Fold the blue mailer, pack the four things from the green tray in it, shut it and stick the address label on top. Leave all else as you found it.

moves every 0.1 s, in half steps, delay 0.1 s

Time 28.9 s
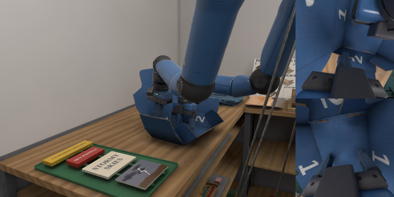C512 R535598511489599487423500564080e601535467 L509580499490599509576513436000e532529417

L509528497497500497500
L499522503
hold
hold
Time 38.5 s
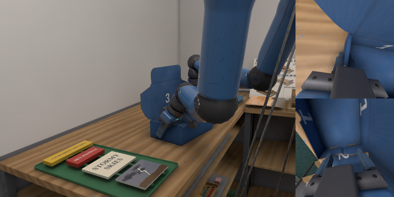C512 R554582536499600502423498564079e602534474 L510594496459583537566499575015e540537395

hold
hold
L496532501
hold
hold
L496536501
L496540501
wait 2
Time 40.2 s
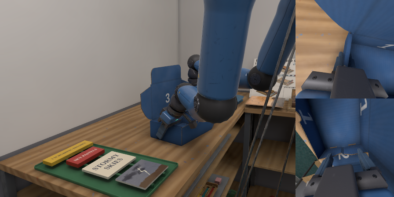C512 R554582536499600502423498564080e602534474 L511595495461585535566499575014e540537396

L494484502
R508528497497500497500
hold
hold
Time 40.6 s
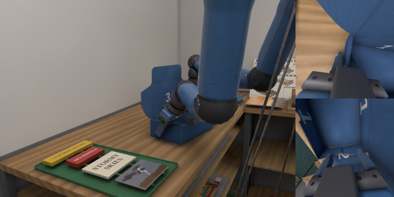C512 R554582537499600502423498564079e603534473 L510592495460584536566500575021e540537395

L499502503500500500479
hold
L496504499
hold
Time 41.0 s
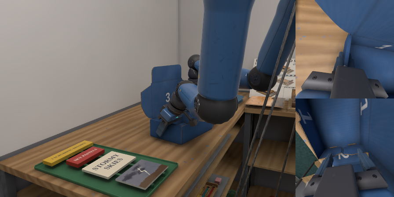C512 R554582536499600501423498564079e603534473 L510592495459584536566500575013e540537395

L496504499500500500497
L496510501
L499516503
L499520503
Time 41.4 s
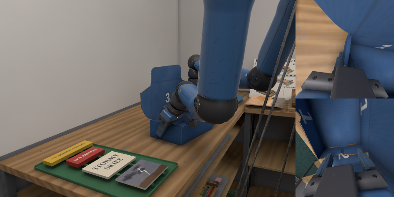C512 R554582536499600502423498564079e603534473 L510593495459584537566499575013e540537395

L499524503
L499532503
L498538501
R506528498 L498538501
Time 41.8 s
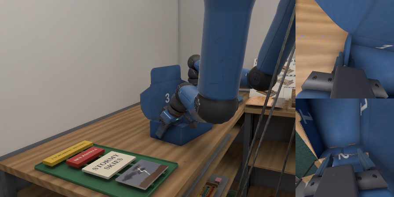C512 R553582536499600502423498564080e602534474 L510594495459583537566499575014e540537395

hold
hold
hold
L497538503
L497540503498500501500
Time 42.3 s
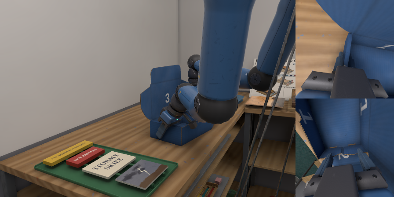C512 R553582536499600502423498564080e602534474 L510595495459584537566499575014e540537395

L497540503
hold
hold
L497542503
L497546503
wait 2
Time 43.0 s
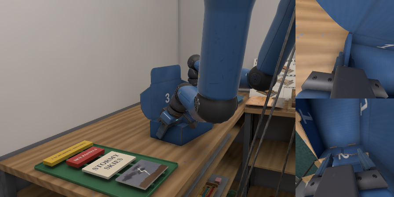C512 R554582536499600502423498564080e602534474 L510595495460584536566499575014e540537396

L494538502
L491534499499500503490
L491532499
hold
hold
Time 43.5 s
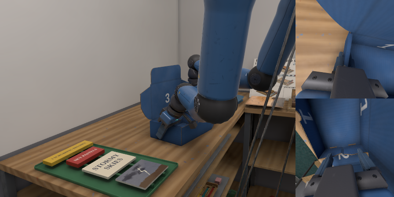C512 R554582536499600502423498564080e602534474 L510595495461585536566499575013e540537396

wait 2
L492514501499502504510
L492498503498502505497
L492492501496500508500
L492494501496500508500
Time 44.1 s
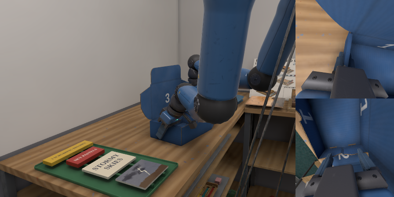C512 R554582536499600501423498564080e603534473 L510595495460585535567501575013e540537396

L491500499498500507496
L492508501499500504497
L492516501
L491520499
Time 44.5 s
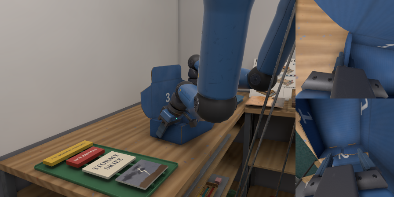C512 R554582536499600501423498564079e603534473 L510594495459585534567503574013e540537396

L491524499
L491530499
hold
L491530499
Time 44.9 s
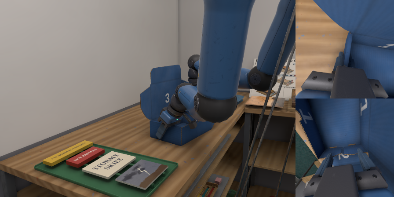C512 R553582536499600502423498564079e602534474 L510595495459585534567502574014e540536397

hold
hold
hold
hold
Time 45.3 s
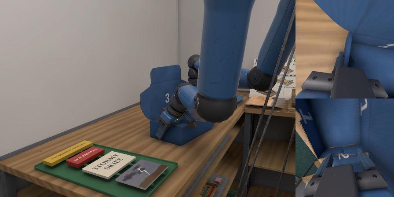C512 R554582536499600502423498564079e602534474 L510595495459585534567502574014e540537397

R506510498 L492520501503500503500
R506488500 L492512503504500501500
R504448501499502498500 L492510503504500501500
R503410503503506503497
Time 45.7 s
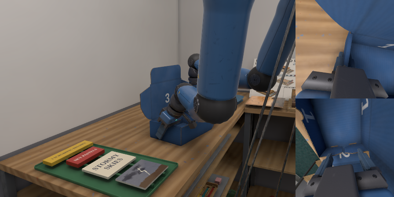C512 R555576536500600501424499565080e602534474 L510595495461585535567500574014e540537395

R511408513508524512500
R522428526512544517495
R531464536506556513500
R535494541496564508497
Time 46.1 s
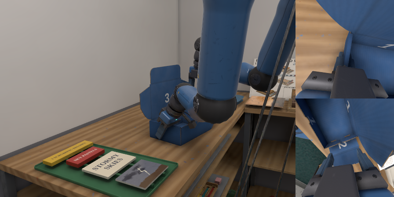C512 R558561540492599508441488580075e604534474 L510595495461585535567500575014e540537396

R535504541491566505500
R535506541489566504500
R535508541489566504500
R535506541491566503495
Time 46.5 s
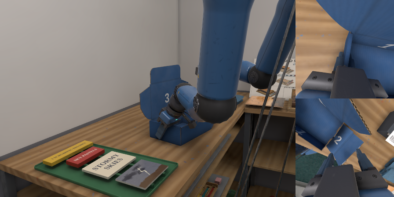C512 R568562550491599505495494600072e606532480 L510595495461585535567500575014e540537395

R535506541495566504500
R536506543498566505497
R536506543498566505500
R534512539499562504500
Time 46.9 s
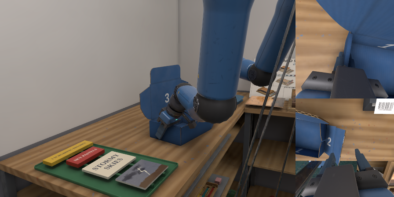C512 R575563558490599506539498592064e607531484 L510595495461585535567500575014e540537395

R527542531501548504500
R517566519501532502500
R507564508501516502500
R501546502
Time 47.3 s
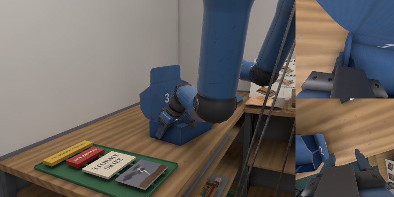C512 R581574564490599509567500575064e610532484 L510595495461585535567500575014e540537395

R498524501500500500500
hold
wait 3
R496502501
hold
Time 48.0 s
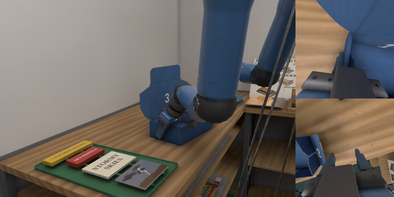C512 R581577564490599509567500575064e610532483 L510595495461585535567500575014e540537396

hold
hold
R489488493
R479476482
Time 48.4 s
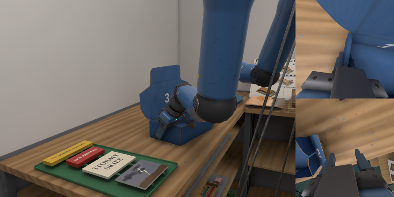C512 R580577564490599509567500575064e610532484 L510595495461585535567500575014e540537396

R468470469498500501500
R461468459495500504500
R455472454493500504500
R454478450493500504500
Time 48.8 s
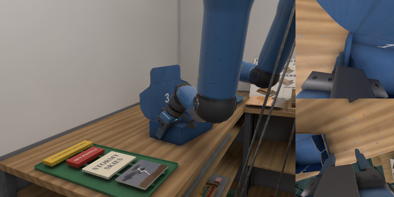C512 R573570556488599507567503574064e609533481 L510595495461585535567500575014e540537396

R453484448494500506500
R451492449494500506500
R451502449492500507500
R454512450492500507500
